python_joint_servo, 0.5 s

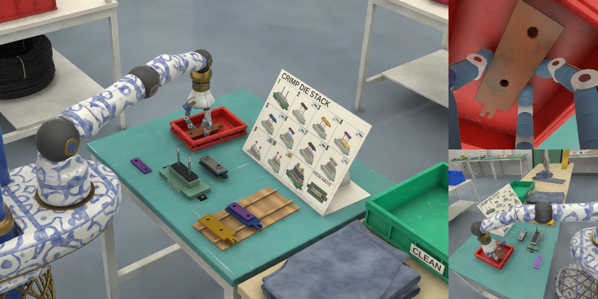R joints -16 80 17 29 -18 76 -58, 666 215 23, -5 -4 -100, 12 99 -5, 39, tips 0 -42 149, 18 12 147, -16 12 146. Torso joints 548. Base. Camera -522 -1468 1279, 51 66 -55, 80 -60 1
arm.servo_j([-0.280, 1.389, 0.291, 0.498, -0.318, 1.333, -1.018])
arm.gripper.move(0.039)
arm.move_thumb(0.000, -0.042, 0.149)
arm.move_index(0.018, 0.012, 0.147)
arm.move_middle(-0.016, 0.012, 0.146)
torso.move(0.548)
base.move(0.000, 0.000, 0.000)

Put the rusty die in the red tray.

arm.servo_j([-0.279, 1.385, 0.291, 0.506, -0.319, 1.329, -1.017])
arm.gripper.move(0.071)
arm.move_thumb(0.000, -0.067, 0.146)
arm.move_index(0.025, 0.015, 0.147)
arm.move_middle(-0.025, 0.017, 0.146)
